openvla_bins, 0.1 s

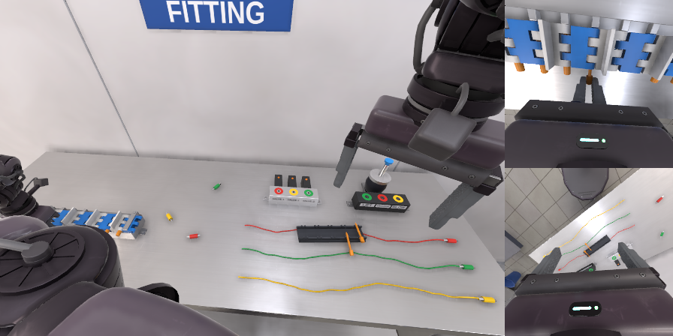R 178 37 290, 0 73 69, -82 -39 41, 110. L -624 205 678, 0 73 69, 100 6 -6, 10. Base. Camera 670, 0 -72 -69

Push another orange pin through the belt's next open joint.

128 128 128 128 128 128 255 128 127 129 128 128 128 1 128 128 128
